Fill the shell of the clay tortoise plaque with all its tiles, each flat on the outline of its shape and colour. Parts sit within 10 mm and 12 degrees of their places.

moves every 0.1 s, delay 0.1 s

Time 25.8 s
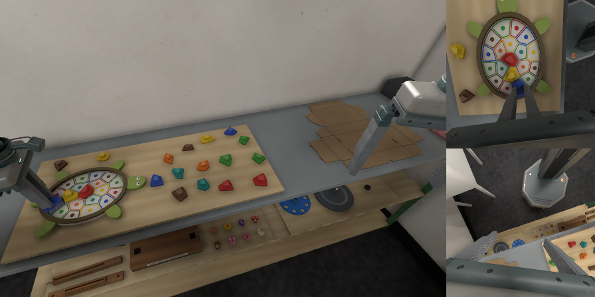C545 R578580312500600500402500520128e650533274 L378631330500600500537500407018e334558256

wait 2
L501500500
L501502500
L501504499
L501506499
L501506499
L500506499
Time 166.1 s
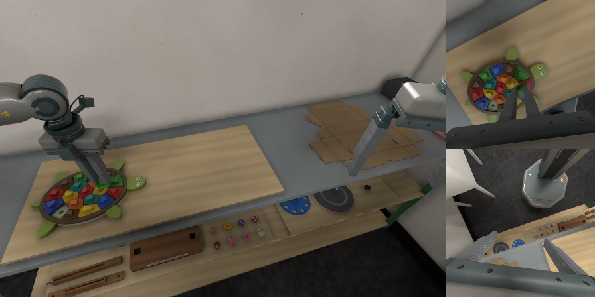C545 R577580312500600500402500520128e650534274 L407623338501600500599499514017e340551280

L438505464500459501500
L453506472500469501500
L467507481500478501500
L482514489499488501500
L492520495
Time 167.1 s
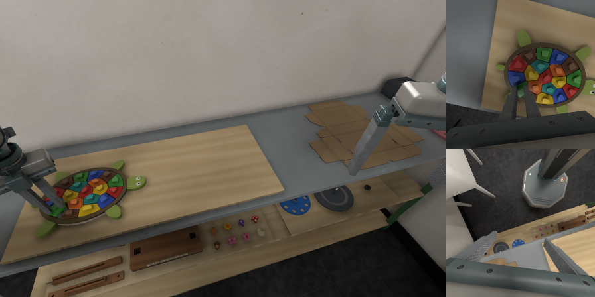C545 R578580312500600500402500520128e650534274 L384631325500600500579500561017e335559257

hold
hold
hold
L502499499
hold
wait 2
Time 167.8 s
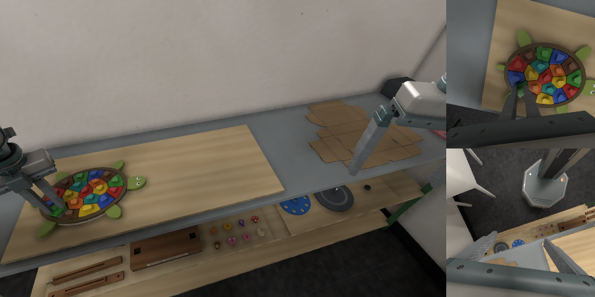C545 R578580312500600500402500520128e650534274 L384632325500600500579500561017e335559257

hold
L501500499
L501502499
L501504499
L501505499
L501505500501500500500
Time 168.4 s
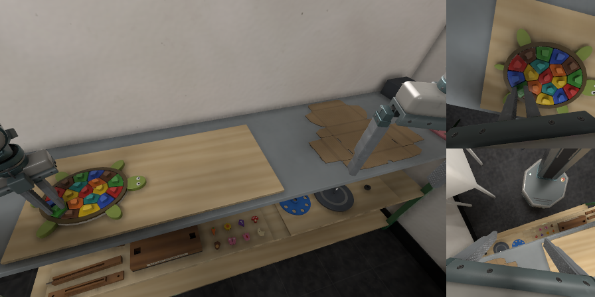C545 R578580312500600500402500520128e650534274 L385633325500600499579500561017e335559257

L501506500
L500505499
hold
L500500499500500500510
L500499499500500500507
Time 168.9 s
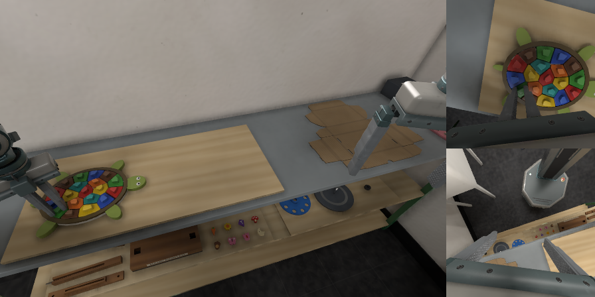C545 R578580312500600500402500520128e650534274 L385635326500600500579500561027e335559257

hold
L501499499
hold
hold
hold
hold
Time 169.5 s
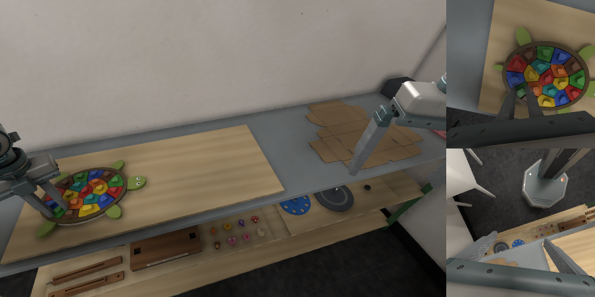C545 R578580312500600500402500520128e650534274 L385635326500600500579500561024e335559257

hold
L500487499
L500476499e500503499
L501471499e500502500
L504471500500500500540e501500506
L514465504500500500540e502495517
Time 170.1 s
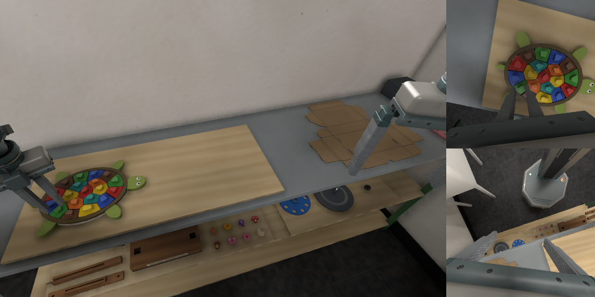C545 R578580312500600500402500520128e650534274 L385627326500600500579500561030e335560257

L525455508500500500540
L536452512500500500540
L542455513500500501540
L539466512499500500529
L531476509
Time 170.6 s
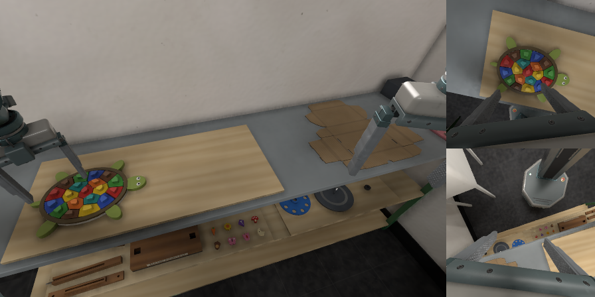C545 R578580312500600500402500520128e650534274 L398610330500600500579500561128e337553272

L518486505
L509493501500500500500
hold
hold
hold
